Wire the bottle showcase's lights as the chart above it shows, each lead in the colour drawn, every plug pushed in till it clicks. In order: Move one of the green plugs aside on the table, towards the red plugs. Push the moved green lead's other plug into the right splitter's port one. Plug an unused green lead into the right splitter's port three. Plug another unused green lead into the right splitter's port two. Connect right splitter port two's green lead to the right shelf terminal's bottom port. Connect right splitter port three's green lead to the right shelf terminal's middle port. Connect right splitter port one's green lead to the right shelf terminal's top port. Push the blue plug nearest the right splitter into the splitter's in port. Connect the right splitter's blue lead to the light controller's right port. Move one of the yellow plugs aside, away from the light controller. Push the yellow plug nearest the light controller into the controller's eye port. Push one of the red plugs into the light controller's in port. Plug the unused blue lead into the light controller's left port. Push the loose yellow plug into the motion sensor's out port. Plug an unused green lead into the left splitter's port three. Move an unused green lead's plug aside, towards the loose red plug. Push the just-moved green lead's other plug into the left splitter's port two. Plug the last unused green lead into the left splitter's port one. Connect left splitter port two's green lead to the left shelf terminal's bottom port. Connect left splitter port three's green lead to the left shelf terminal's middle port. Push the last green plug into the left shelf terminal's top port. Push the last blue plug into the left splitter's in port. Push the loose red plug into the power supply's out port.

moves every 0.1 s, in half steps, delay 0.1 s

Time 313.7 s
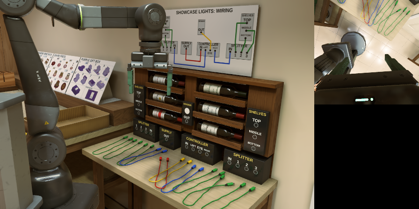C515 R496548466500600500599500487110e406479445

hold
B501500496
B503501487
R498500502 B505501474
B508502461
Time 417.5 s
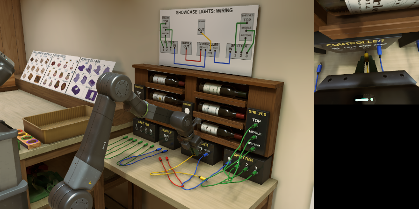C515 R551645564536585538572500431012e462549498

R505496507
R505498507
R507498507
R507498507
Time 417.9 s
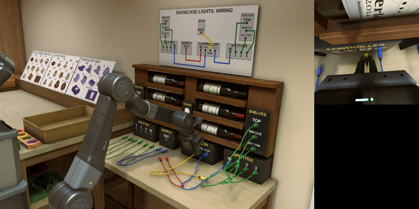C515 R552645566536585538572500431012e463550499

R507498507
R509498509
R511498510
R512500512
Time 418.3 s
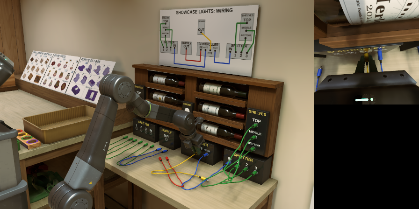C515 R554645567536586537572500431012e464551500

R511500510
R509498507503500496500
hold
hold
R505498505503500496518
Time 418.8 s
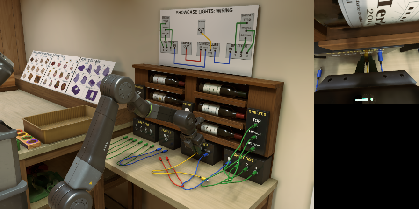C515 R554645567535586537572500431012e465551501

R504498503
hold
hold
R504498503
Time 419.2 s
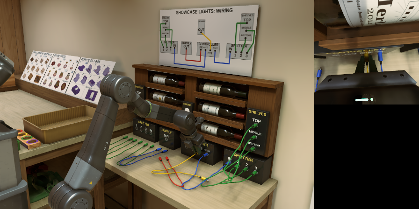C515 R554645568536585538572500431019e465551501

hold
hold
hold
hold
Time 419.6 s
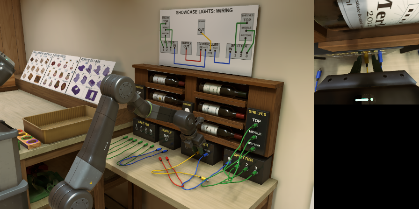C515 R555645568537585538572500431030e465551501

R493482495
R485464490500498500500
R467454489500486500500
R450460495500472500500
R437476503502458500500
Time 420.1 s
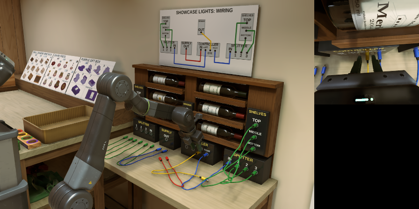C515 R551639566535585540575500434030e461548497

R430494508500450500500
R428506510500446500500
R426508510500446502500
R426510510500446502500
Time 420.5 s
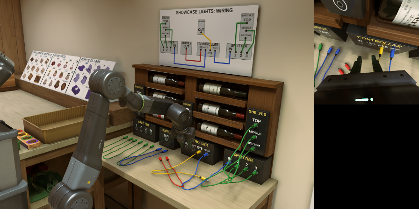C515 R537637568520585549593499463030e456545492

R426512510500446502500
R436512507500454500500
R451510505502464500500
R465506503500474502500
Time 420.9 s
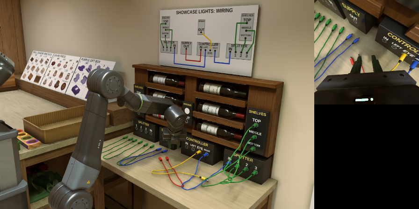C515 R524639570502585553600500497030e455545492

R475504503500482502500
R486500502
R492500499500496500500
hold
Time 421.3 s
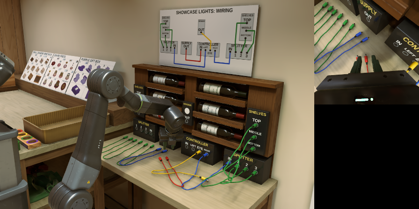C515 R517641571492585553599500514030e455545492

hold
hold
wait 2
R498512500500496500500
R496530497500494500500
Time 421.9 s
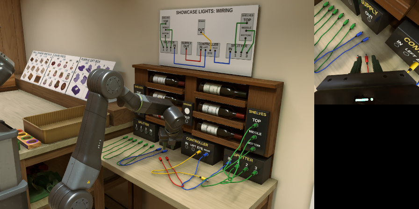C515 R517641571492585552599500515030e455545492

R494546497500494500500
R496552497
R498546498500498500500
R498534498
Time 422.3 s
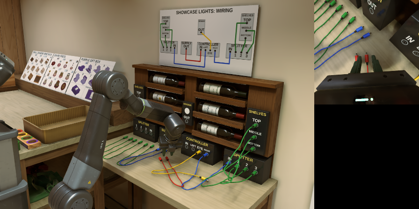C515 R516651571490585552598500519030e459547495

R498522498
R498514498
hold
hold
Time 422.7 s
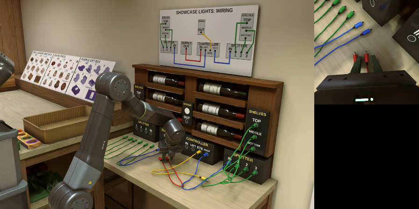C515 R516656571490585552598500519030e461548498

hold
R498498500500500500470
hold
hold
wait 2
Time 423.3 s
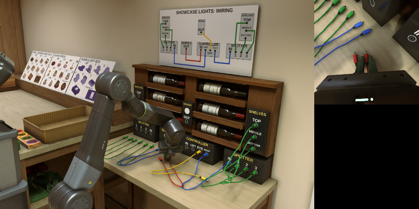C515 R516656571490585552598500519012e461549498

hold
R500490500
R502472500
R506450501500502500500
R512430502500504500500
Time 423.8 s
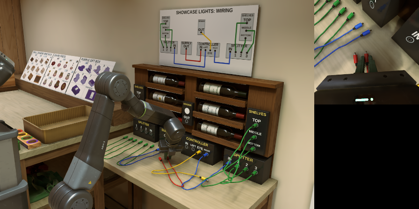C515 R516653571490585552598500519011e460548497

R518426504500516500500
R525438510500536500500
R531460512500550498500
R531480510500554498500
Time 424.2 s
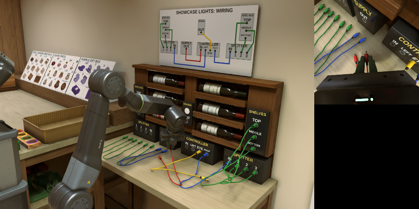C515 R520639572497585553600501506011e456545493

R529492508502554498500
R529498508502554500500
R529500508500556500500
R529502508498556500500
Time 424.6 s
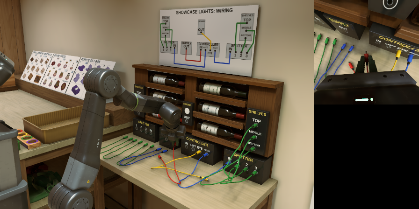C515 R527637574518585550594500466011e452544493

R527510510500550498500
R525524512502540498500
R519532511502526498500
R513530508500512500500
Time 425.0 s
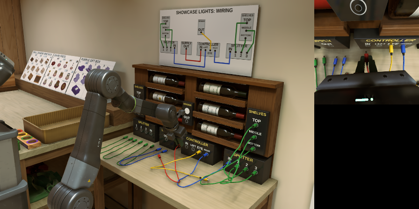C515 R533640577534585540576500435011e453546498

R506520503
R502510500500502500500
hold
hold
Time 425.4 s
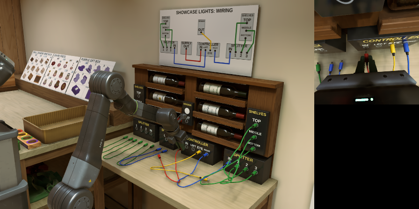C515 R535645578536585538572500431011e455548502

hold
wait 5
R500500498
hold
R500498498
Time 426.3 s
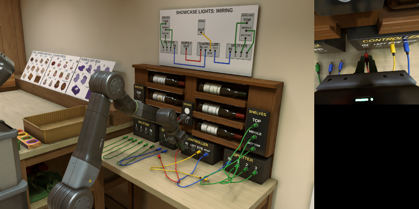C515 R535645578537585538572500431011e455548502

hold
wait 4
R502498502
R503500505
R505500507
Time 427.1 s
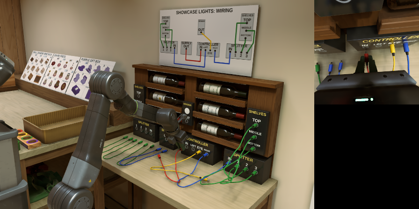C515 R535645578537585538572500431011e455548502

R507498507
R507496507
R507498507
R505498507
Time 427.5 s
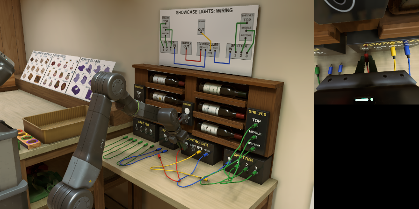C515 R537645580537585538572500431011e456549503

R507498507
R509498509
R509498509
R511500510
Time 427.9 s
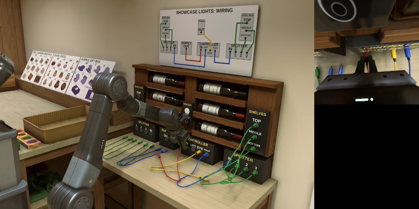C515 R538645581536585538572500431011e457550505

R512500512
R509500509
hold
hold
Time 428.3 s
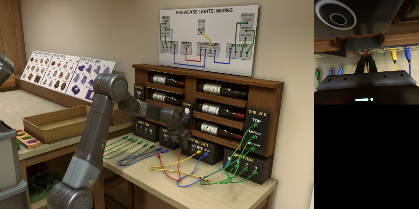C515 R539645582536586537572500431011e458551506

R505500505502500498519
R504500503
hold
R502500502
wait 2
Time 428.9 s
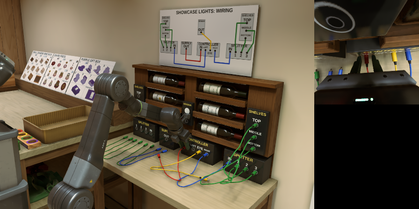C515 R540645583536585538572500431030e458551506

hold
hold
R493480493
R483462490
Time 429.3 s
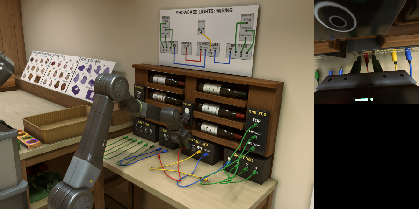C515 R539645583536585538572500431030e458551506

R464452497500506498500
R444458512500512500500
R423476530500518500500
R414498540500522500500
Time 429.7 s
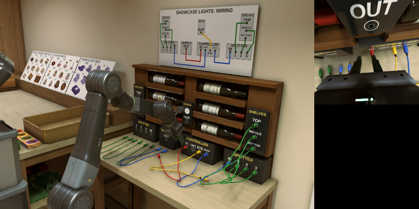C515 R530636584539585536568500426030e452547501

R422514539500518500500
R439520530500512500500
R459520518
R472516512
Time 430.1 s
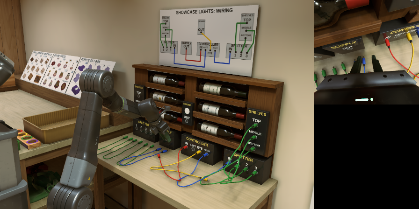C515 R515639591543585531559499419030e445547505

R485508506502500500500
R494502501
R498500498
hold
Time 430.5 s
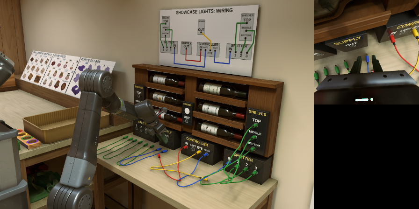C515 R512641593543585531558500419030e444547506

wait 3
R498512498500502500500
R498528498
R498544498
R500552498
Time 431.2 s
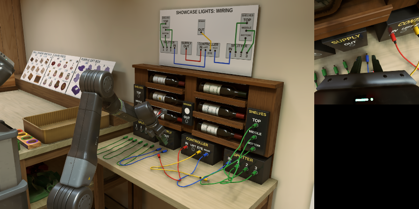C515 R512644593543585531558500418030e445548508

R500548498
R500534498
R499522496
R498512498
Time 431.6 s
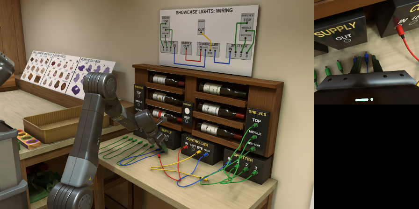C515 R512654593543585531558500418030e447551512

R498506498500502500500
hold
hold
hold
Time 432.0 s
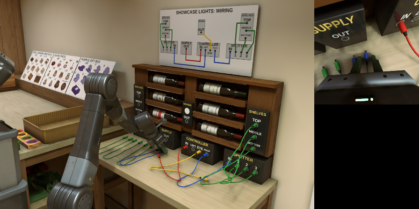C515 R512656592544585530557500418030e447551513

R500498498500500500470
hold
hold
hold
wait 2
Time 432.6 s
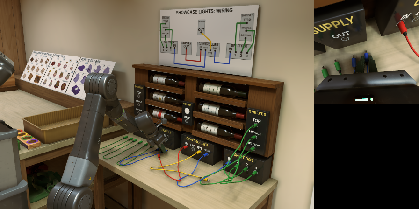C515 R512656593544585530557500418012e447551513

R500488498
R503472494
R507450491
R512432488
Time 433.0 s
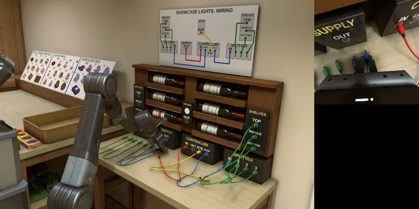C515 R513654592544585530557500418011e447551512

R525428477500496500500
R544436462500492500500
R560456448500488500500
R571478441500486500500
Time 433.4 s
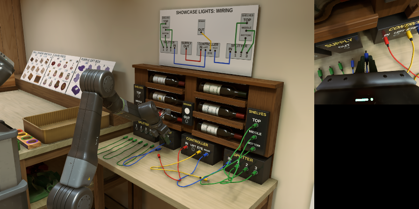C515 R518640587542585532560500420011e446547503

R575494438500484500500
R576500436500484500500
R568508447500486498500
R551524465500490498500
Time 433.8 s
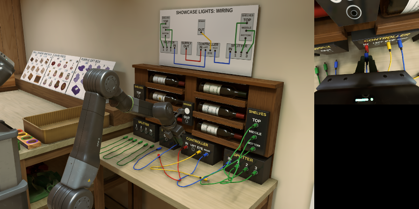C515 R534637575538585537569501427011e452545497

R533534484498494500500
R517530496
R506520501
R502510500
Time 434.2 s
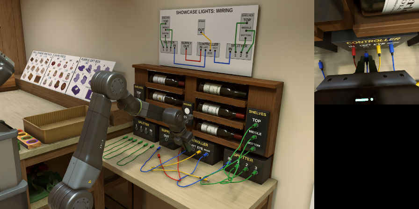C515 R542643570536585538572500431011e457548499

hold
hold
R498498500
hold
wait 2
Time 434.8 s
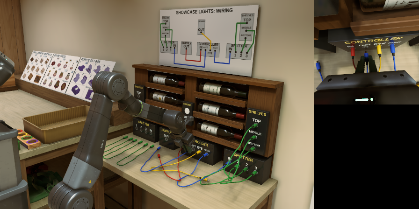C515 R543645571537585538572500431011e458548499

R500498500
R503500505
R505500507
R505500507
R505498507
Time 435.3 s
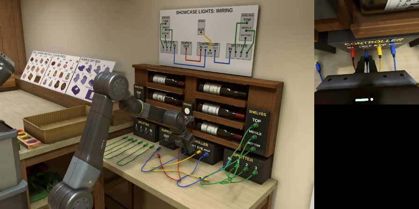C515 R544645572537585538572500431011e459549500

R505498507
R505498507
R505498507
R507498507
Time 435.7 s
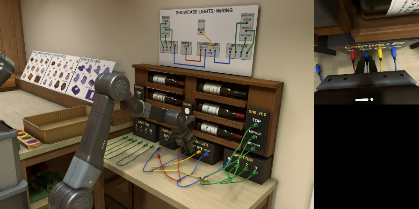C515 R545645573537585538572500431011e460550502

R509498509
R509498509
R510498512
R509498509
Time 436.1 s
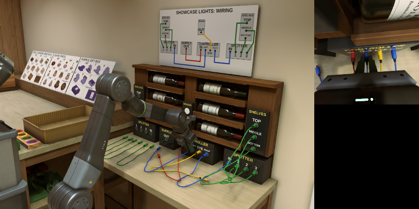C515 R546645574536585537572500431011e461550503

R507498507
hold
hold
R503498505505500497519
R502498502
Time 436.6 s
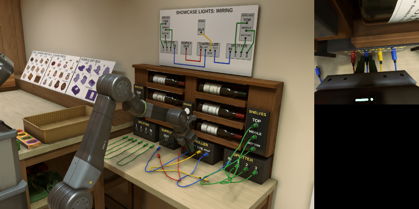C515 R546645575536586537572500431011e461551503

hold
R500500500
hold
R498498498500500500500
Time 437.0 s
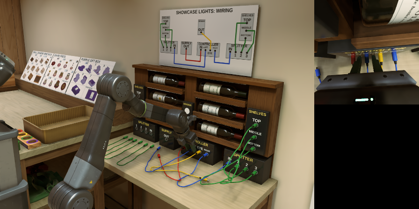C515 R547645575537585538572500431030e461551503

hold
R498498498
hold
hold
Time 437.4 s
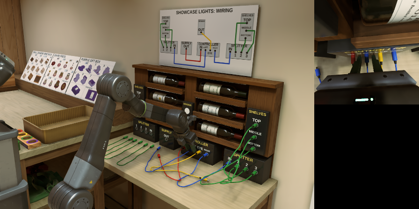C515 R547645575537585538572500431030e461551503

hold
R495480495
R490462486500502500500
R490452468500514500500
R495458453500530500500
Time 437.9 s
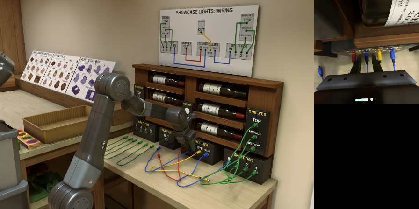C515 R546641574537585538572500430030e459549501

R502472442500542500500
R509488437500550500500
R513496435500554500500
R511496435500554500500
